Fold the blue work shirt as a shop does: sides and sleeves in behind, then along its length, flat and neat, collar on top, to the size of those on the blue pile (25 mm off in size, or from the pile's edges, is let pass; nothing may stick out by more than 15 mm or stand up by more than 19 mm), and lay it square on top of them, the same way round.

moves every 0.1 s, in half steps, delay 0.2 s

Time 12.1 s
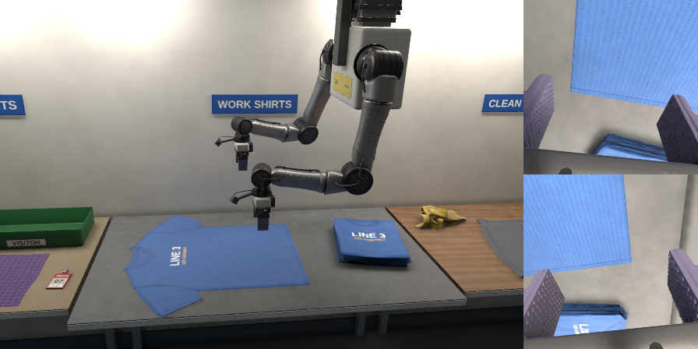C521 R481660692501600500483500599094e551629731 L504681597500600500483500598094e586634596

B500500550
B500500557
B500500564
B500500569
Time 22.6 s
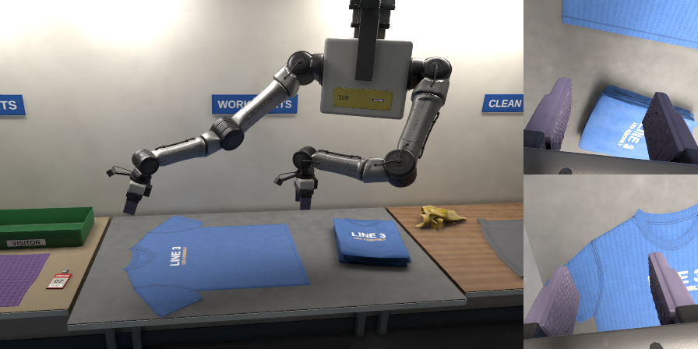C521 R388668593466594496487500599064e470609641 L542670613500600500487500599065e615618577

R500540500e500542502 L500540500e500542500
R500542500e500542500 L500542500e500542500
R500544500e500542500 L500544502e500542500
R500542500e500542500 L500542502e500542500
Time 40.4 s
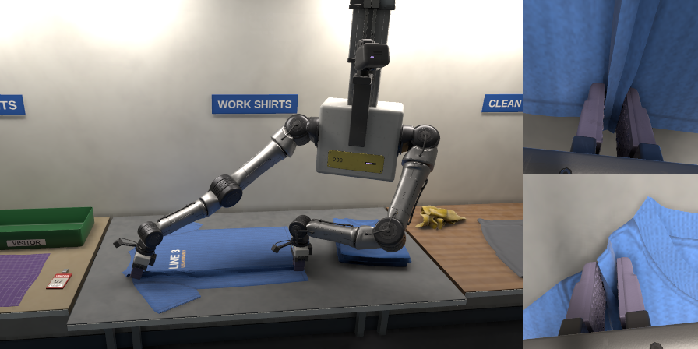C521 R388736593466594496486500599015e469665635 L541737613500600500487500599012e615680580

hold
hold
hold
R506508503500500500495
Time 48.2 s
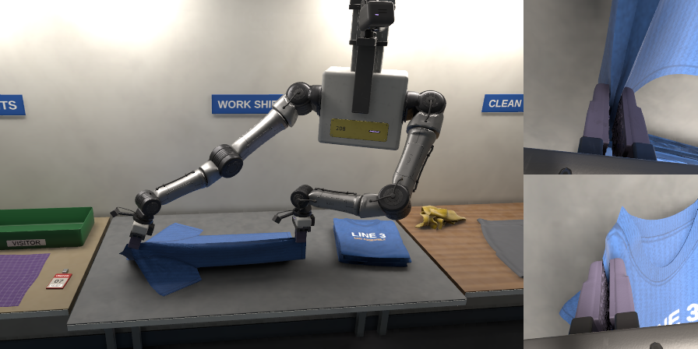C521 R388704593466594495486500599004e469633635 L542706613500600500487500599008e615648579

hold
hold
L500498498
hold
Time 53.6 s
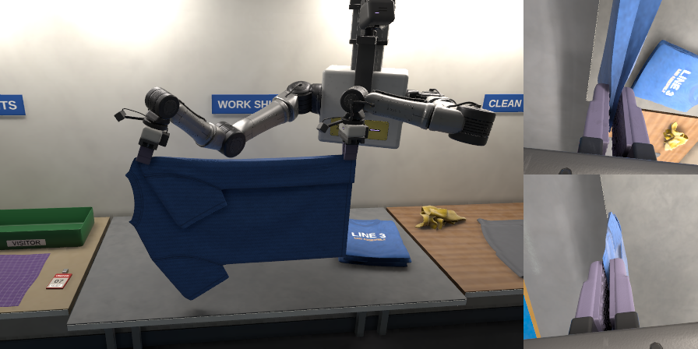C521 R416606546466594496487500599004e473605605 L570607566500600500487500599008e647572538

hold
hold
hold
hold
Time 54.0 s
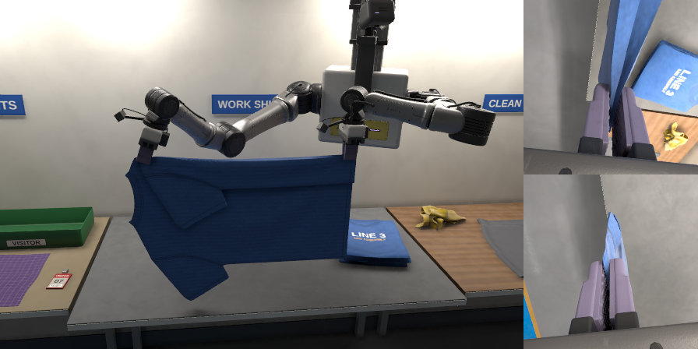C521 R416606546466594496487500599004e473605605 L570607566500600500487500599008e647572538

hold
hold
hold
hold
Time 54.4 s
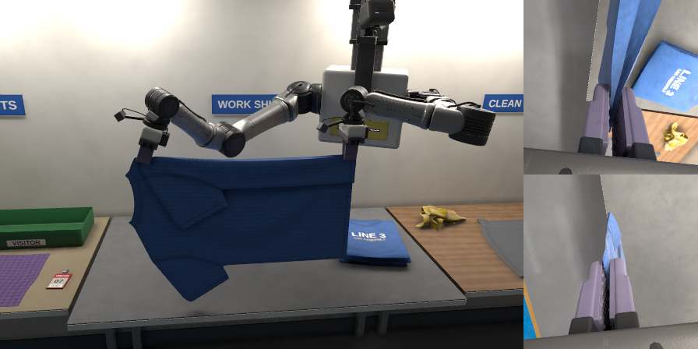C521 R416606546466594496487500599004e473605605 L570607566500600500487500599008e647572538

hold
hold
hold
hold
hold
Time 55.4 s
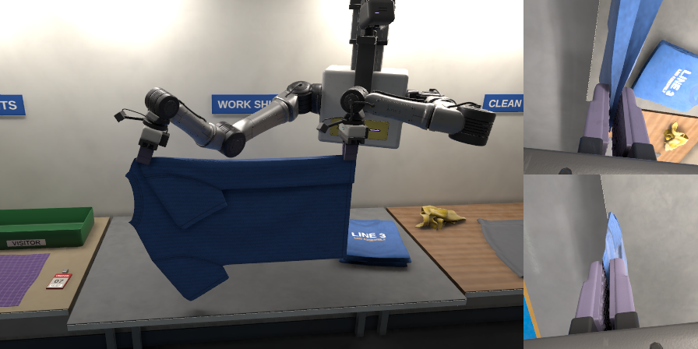C521 R416606545466594496487500599004e473605605 L570607565500600500487500599008e647572538

R507518485 L505518485
R506524489 L506524489
R504530501500500498500 L506530501
R502534513 L502534513
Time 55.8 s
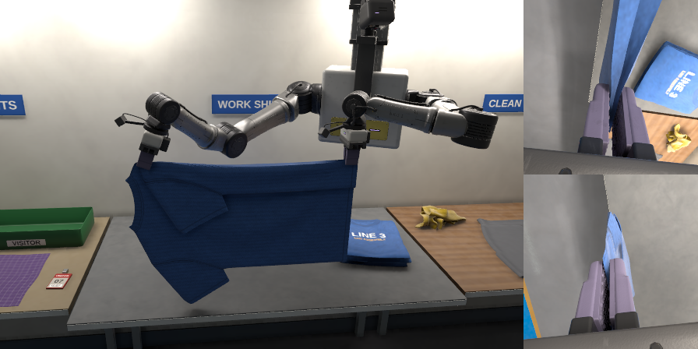C521 R417610542466594496487500599004e474605603 L571610562500600500487500599008e648574538

R499538526 L499538526
R498540534 L498540534500502500500
R497542538 L497540538
R495542538 L497540538
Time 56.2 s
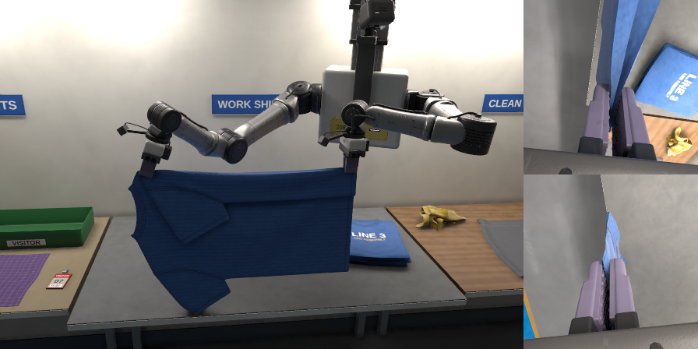C521 R418617545466594496487500599004e474611606 L572618566500600500487500599008e649578537

R495542538 L497542538
R495542538 L497542538
R495540538e495536542 L497542538
R495540538 L496540536
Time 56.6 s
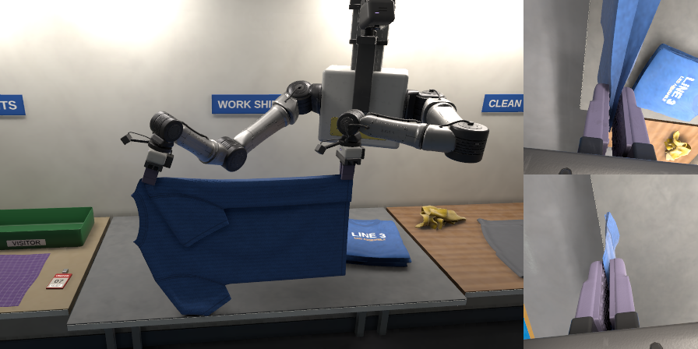C521 R417626553466594496487500599004e474620613 L571627574500600500487500599008e645583538

R495542538 L495542538
R497544538 L497542540
R497544540 L497542540
R495542542 L495542540
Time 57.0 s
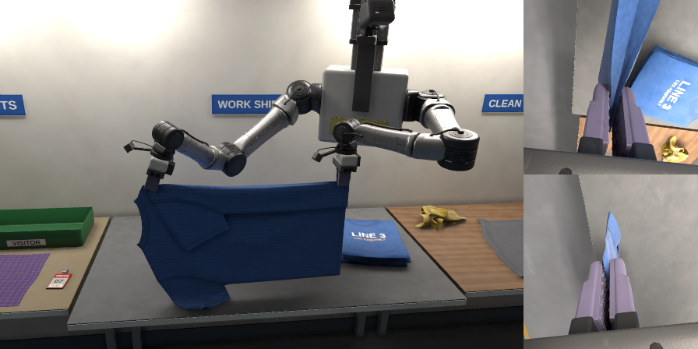C521 R416636563466594496487500599004e473630624 L570637583500600500487500599008e639591539

R493542541 L495544542
R495542542 L495544542
R495544542 L496544544
R495544542 L496542544
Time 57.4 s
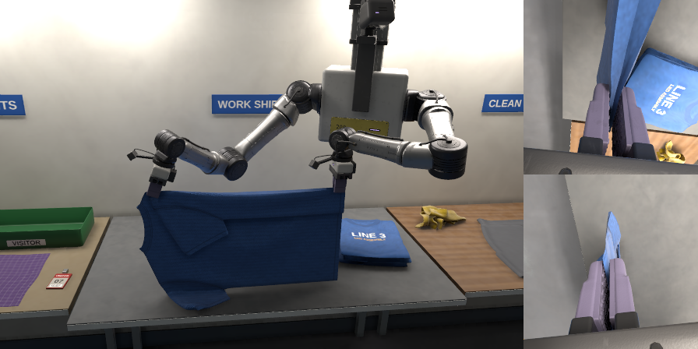C521 R415644570466594496487500599004e474635631 L569645590500600500487500599008e635596541

R494544544 L494544544
R496544546 L494544544
R496546546 L496544546
R494546548 L496544548
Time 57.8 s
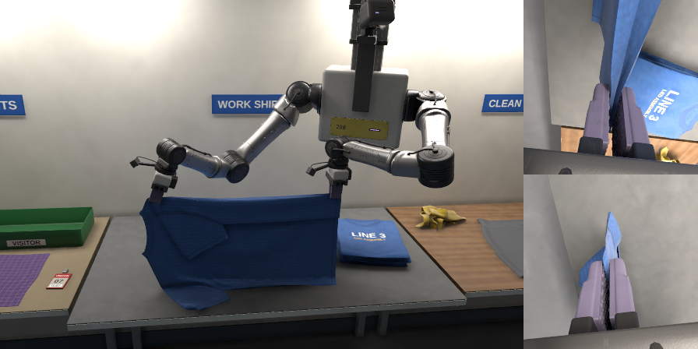C521 R414655581466594496487500599004e476643642 L568656601500600500487500599008e628606545

R494546548 L494546548
R493546550 L494546548
R495546550 L495546550
R495548550 L495546550e468534531
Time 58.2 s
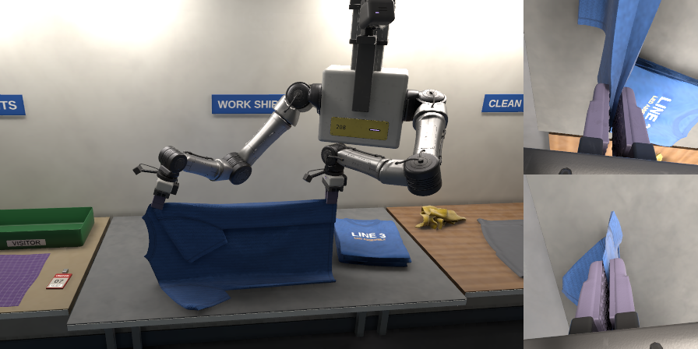C521 R412665591466594496487500599004e478648652 L567666611500600500487500599008e621615550

R493548550 L495546552
R493548552 L493548552
R493548554 L493548554
R492548555 L494548556
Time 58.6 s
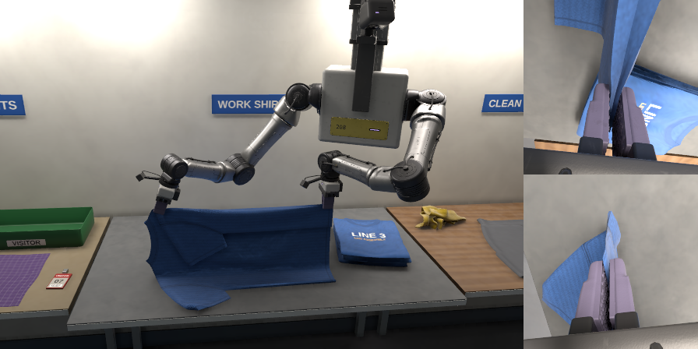C521 R411675602466594496487500599004e481652661 L565676622500600500487500599008e615623557

R492548555 L494548556
R494548556 L494548556
R494548556 L494546554
R495546552 L495544552
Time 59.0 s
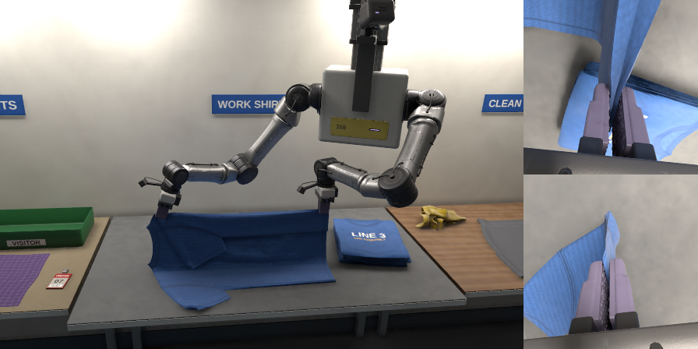C521 R410684612466594496487500599004e484654668 L564685632500600500487500599008e611629564

R494538544 L494538544e490538543
R494530535 L495530538e503542541
R495520526 L497522526e507534532
R499514518 L499514516
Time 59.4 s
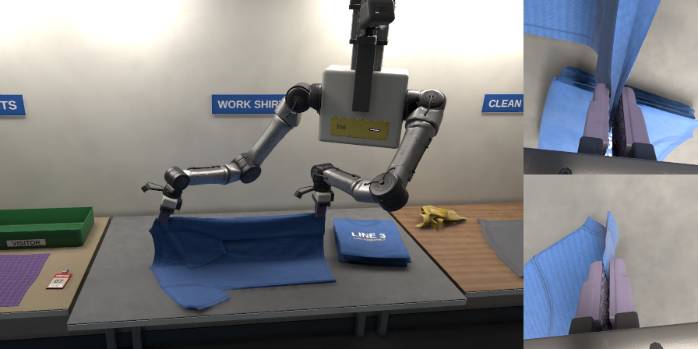C521 R409693622466594496487500599004e487656675 L563694642500600500487500599008e607637573

L499506506
hold
L500500500
hold
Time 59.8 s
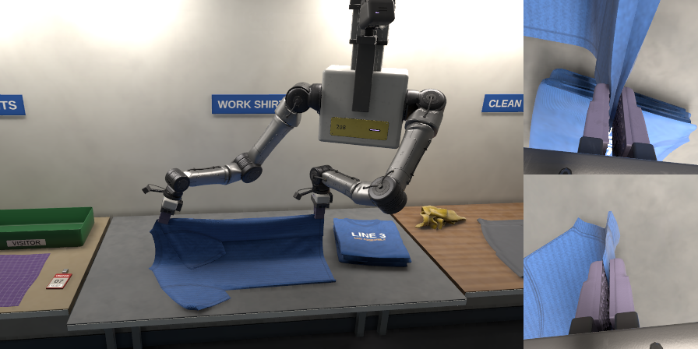C521 R408695626466594496487500599004e488656678 L563696645500600500487500599008e608642578

hold
hold
hold
hold
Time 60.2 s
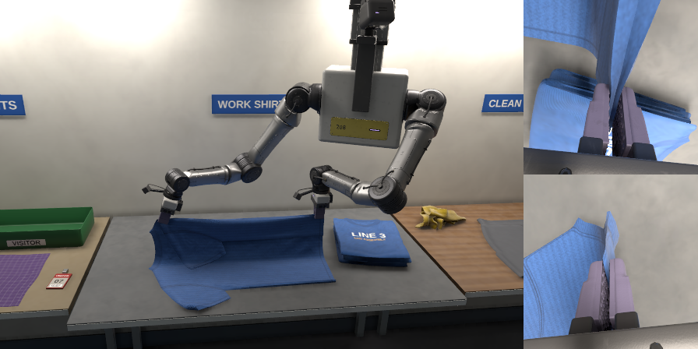C521 R408695625466594496487500599004e488656678 L563697645500600500487500599008e608642578

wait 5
R500500498
R501502496 B500500499
R501502492500498500500 L500500498500498500500 B500500498
R502500490 B500500496
R500498486500498500500 L500500498500498500500 B500500495
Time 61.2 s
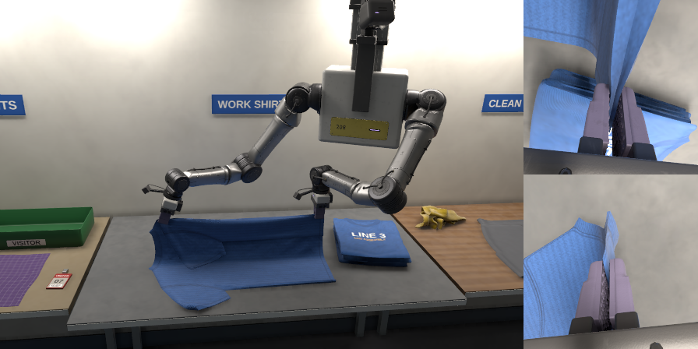C521 R408696625466594496487500599004e488656677 L563697645500600500487500599008e608642578

R501500482500498500500 L500500498500498500500 B500500494
R504500478500496500500 L503500496500496500500 B500500492
R506500477500496500500 L503500494500496500500 B500500491
R505500474500496500500 L503500494500496500500 B500500490
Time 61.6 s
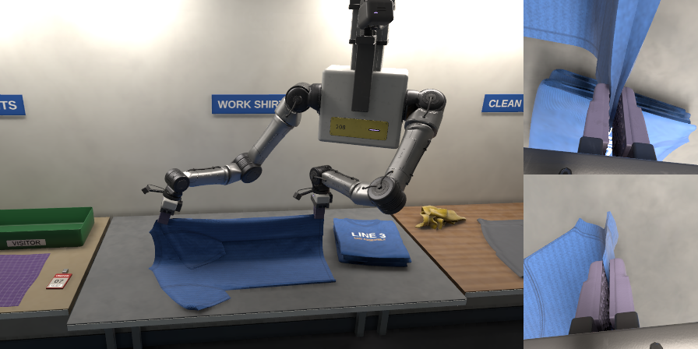C521 R408696625466594496487500599004e488656677 L562697645500600500487500599008e607642578

R503500470500496500500 L501500494500496500500 B500500489
R506500467500494500500 L501498494500494500500 B500500488
R506498465500494500500 L501498494500494500500 B500500487
R507500461500494500500 L503500492500494500500 B500500486
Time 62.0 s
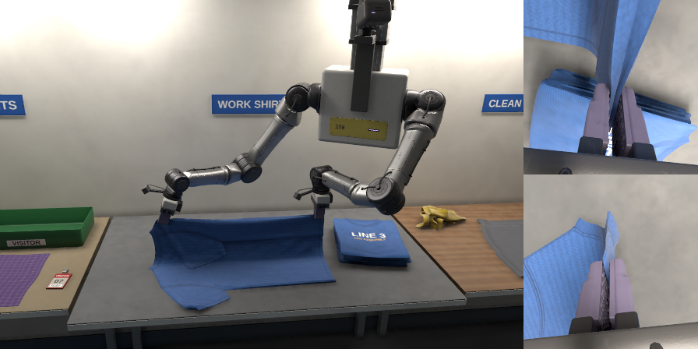C521 R408696625466594496487500599004e488656677 L562697645500600500487500599008e606642576

R507500459500494500500 L504500491500494500500 B500500484
R508500455500494500500 L504500491500494500500 B500500483
R510500453500492500500 L503500492500492500500 B500500482
R509500449500492500500 L504500491500492500500 B500500482
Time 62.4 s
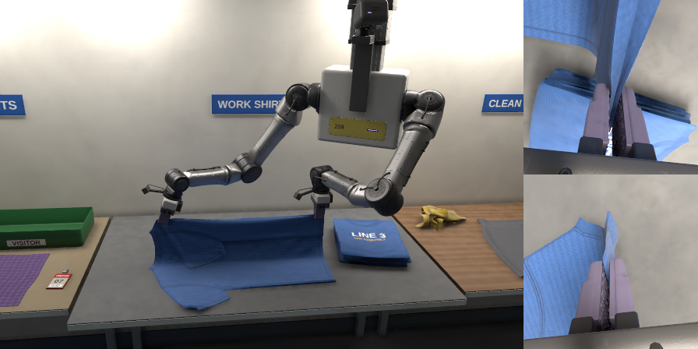C521 R408696625466594496487500599004e488656677 L563696645500600500487500599008e604643575

R509500449500492500500 L504500491500492498500 B500500481
R509500447500492500500 L504500491500492498500 B500500480
R510498445500492502500 L504500491500492500500 B500500479
R512500443500492500500 L504500489500492500500 B500500479
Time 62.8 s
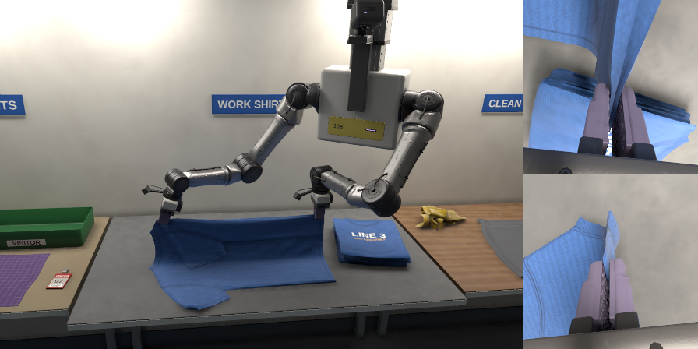C521 R408696625466594496487500599004e489656676 L562697645500600500487500599008e601643574

R512500441500492500500 L504500487500490500500 B500500478
R511500439500490500500 L504500489500490500500 B500500477
R511500437500490500500 L506500489500490500500 B500500476
R511500437500490500500 L506500489500490500500 B500500476
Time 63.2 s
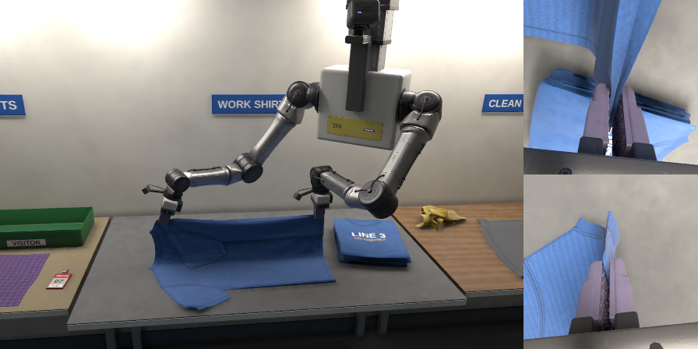C521 R409695624466594496487500599004e489656676 L562697645500600500486500599008e599644572

R514500433498490500500 L504500487500492500500 B500500476
R514500433500490500500 L504500489500492500500 B500500476
R512498433500490500500 L504500487500490500500 B500500475
R512498433500490500500 L504498487500490500500 B500500475
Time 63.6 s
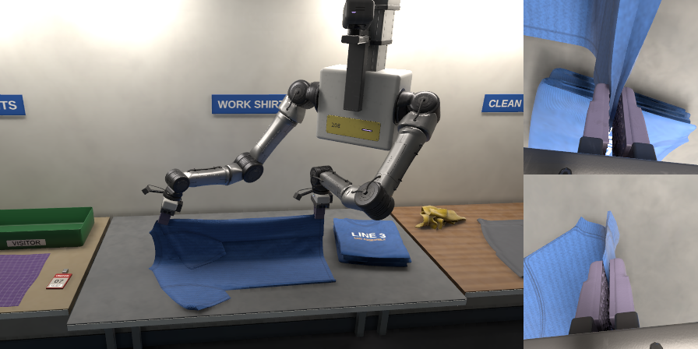C521 R409696624466594496487500599004e490654675 L563697645500600500487500599008e594644570

R514500431500490500500 L504498489500490500500 B500500474
R514500433500490500500 L504500489500490500500 B500500474
R514500431500490500500 L506500487500488500500 B500500474
R512500431500490500500 L506500487500488500500 B500500475
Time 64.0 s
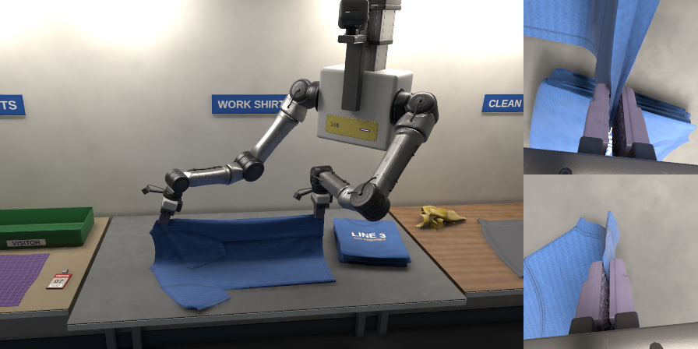C521 R409695624466594496487500599004e490653674 L562696645500600500487500599008e592645569

R512500431500490500500 L506500487500490500500e508496489 B500500475
R514500431500488502500 L504500487500490500500 B500500475
R514500433500488502500 L504500487500490500500 B500500474
R514500433500490500500 L506500489500490500500 B500500475
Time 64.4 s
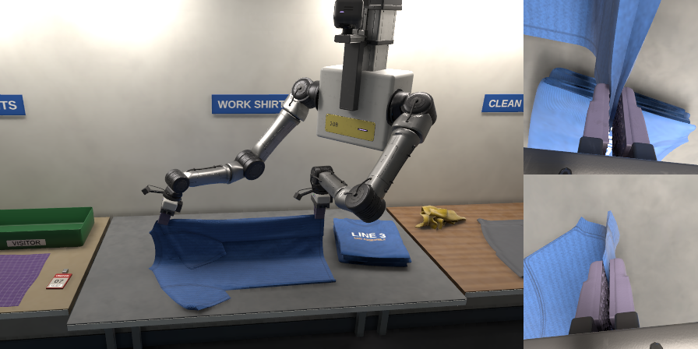C521 R408695624466594496486500599004e491650673 L563696645500600500486500599008e586645567

R512498435500490500500 L504500489500490500500 B500500475
R512498433500490500500 L502500486500490500500 B500500476
R514500435500490500500 L504500487500490500500 B500500476
R513500437500490500500 L506500489500490500500 B500500476
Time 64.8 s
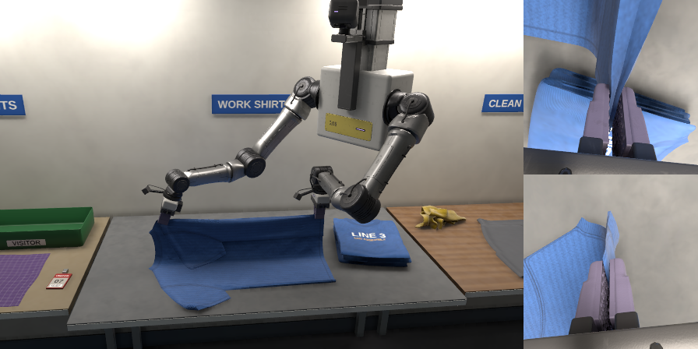C521 R408695624466594496486500599004e492648672 L562697645500600500486500599008e583645566

R511500441500492500500 L506500489500492500500 B500500477
R511500441500492500500 L504500489500492500500 B500500478
R511498441500492500500 L504500489500490498500 B500500478
R512500443500492500500 L504500491500490498500 B500500478
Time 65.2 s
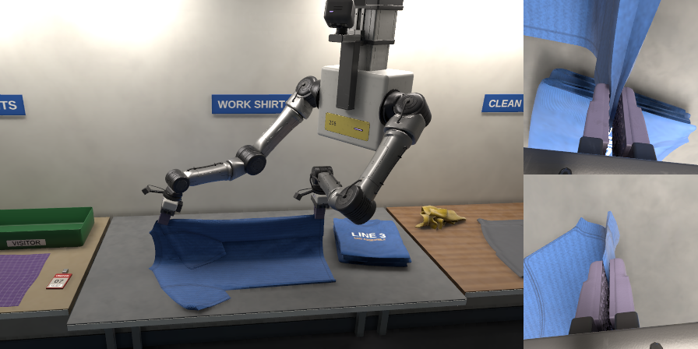C521 R408696624466594496486500599004e492644671 L563697645500600500486500599008e578646565

R511500447500492500500 L504500491500492500500 B500500479
R509500447498492500500 L504498491500494500500 B500500481
R509500449500492500500 L504498491500494500500 B500500482
R508498453500492500500 L504500491500492500500 B500500482
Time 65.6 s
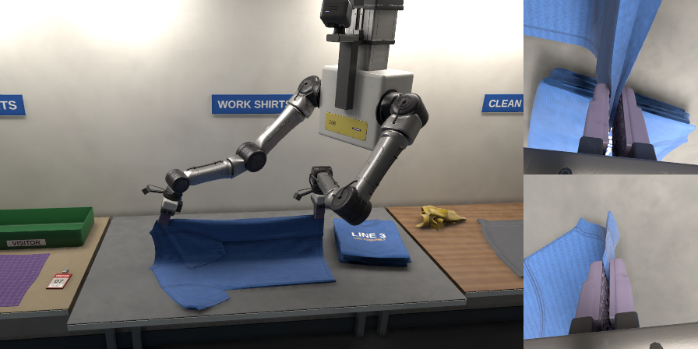C521 R409696624466594496487500599004e492641670 L563697645500600500486500599008e576646564

R510500457500492500500 L504500491500492500500 B500500483
R507500459500494500500 L503500492500494500500 B500500484
R507500459500494500500 L503500494500494500500 B500500485
R507498463500494500500 L503500492500494500500 B500500486
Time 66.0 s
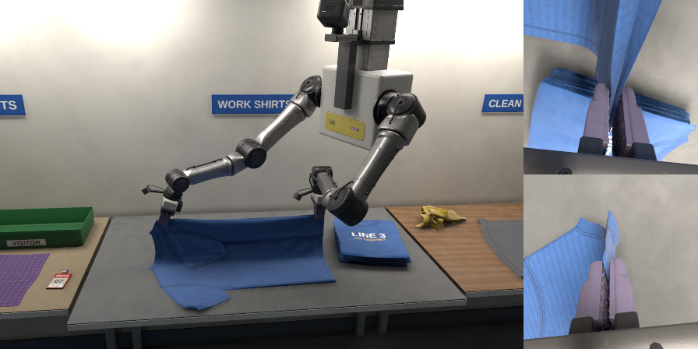C521 R409696624466594495486500599004e492636668 L563697645500600500486500599008e572647564

R506500467500494500500 L503500494500494500500 B500500487
R506500468500496500500 L503500494 B500500489
R505500472500496500500 L501500494500496500500 B500500490
R505498474500496500500 L501500494 B500500491
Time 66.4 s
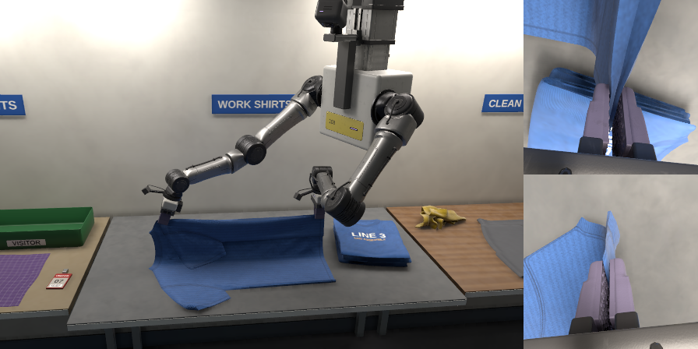C521 R409696624466594495486500599004e492632667 L563697645500600500486500599008e570647564

R504500480 L503500496500496500500 B500500491
R501498482500498500500 B500500493
R502500486500498500500 L500500498500498500500 B500500494
R502500486500498500500 L501500496 B500500496
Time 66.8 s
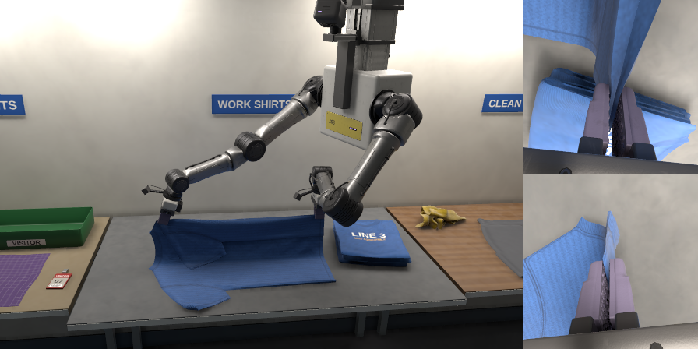C521 R408695624466594496487500599004e491628666 L563697645500600500486500599008e568647564

R501500492 L500500498500498500500 B500500497
R501498494
L500500500
hold
